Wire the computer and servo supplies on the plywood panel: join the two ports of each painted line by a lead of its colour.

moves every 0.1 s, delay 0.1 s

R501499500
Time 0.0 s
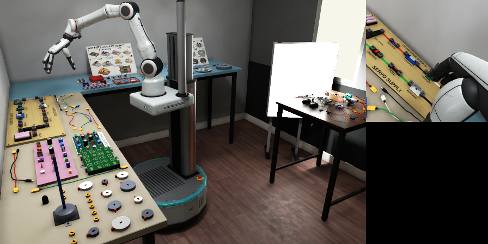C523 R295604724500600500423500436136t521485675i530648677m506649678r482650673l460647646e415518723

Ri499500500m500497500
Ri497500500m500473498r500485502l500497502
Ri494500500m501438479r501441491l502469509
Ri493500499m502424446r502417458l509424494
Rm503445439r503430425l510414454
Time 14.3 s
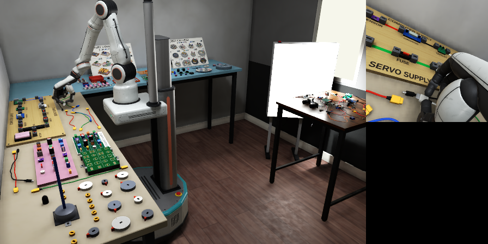C523 R299656703493600495404492474001t524550655i526581657m509563594r486559583l470558575e390514690

R500493490502483503500t501505499i501496498m500500499
R500497489502483503500t501505498i501495498m500501497r499501498l500501499
R501499489502482503500t501506497i501494497m500501497r499501497l500501498
R501499491502482502500t501507497m500501497l500501498
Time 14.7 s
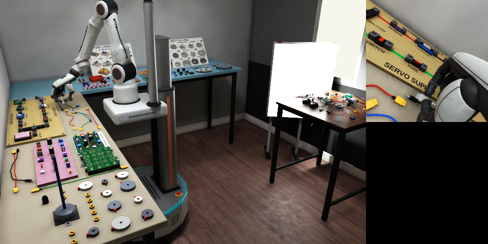C523 R299654699490599497413489452001t525550655i526581657m509563591r485560582l469559574e389514691

R500498492501483502500i501493496r500501498l500501498
R500498492501483503500r500501498
R500499493502483503500m500500499
R501500493502483503500
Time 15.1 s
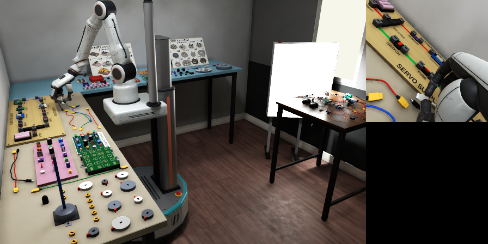C523 R299654696487599497429488430001t525550655i526581657m509564590r486561580l469560572e386515693

R501502493501483503500
R501503493501482502500
R500503494501482502500
R500502494501483503500
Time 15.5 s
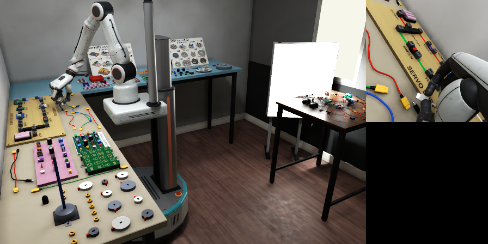C523 R299655693483598495454488412001t525550655i526581657m509564589r486561580l469560572e381517695

R501502493501483503500
R501501493501483503500
R501501494501483503500
R501501494501483503500
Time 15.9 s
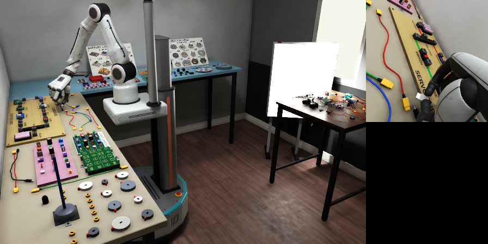C523 R299656690480598493476488404001t525550655i526581657m509564589r486561580l469560572e376519697

R500502494502483502500
R500502493502483502500
R500502492501483503500
R501502492501482503500
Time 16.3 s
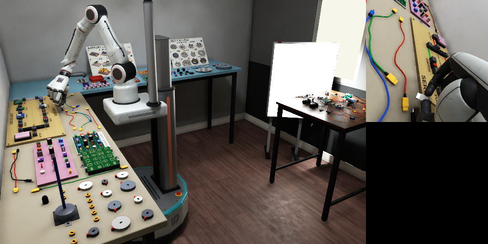C523 R299657686478597490506491401001t525550655i526581657m509564589r486561580l469560572e371521698

R501503491501482502500
R500504491501483502500
R500508491501483502500
R501512491501483502500
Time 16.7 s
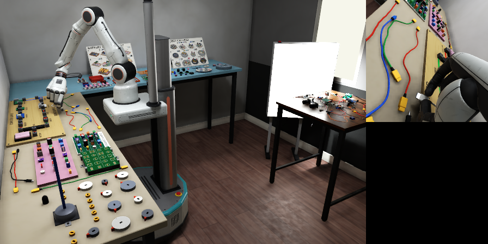C523 R299659683478597486529493405001t525550655i526581657m509564589r486561580l469560572e365524697

R500514493501487502500t499508496
R500515497501491501500t500507497i501494498
R499511499503495495500t500503499i500498499
R497508499507496488500t501500500i500500499
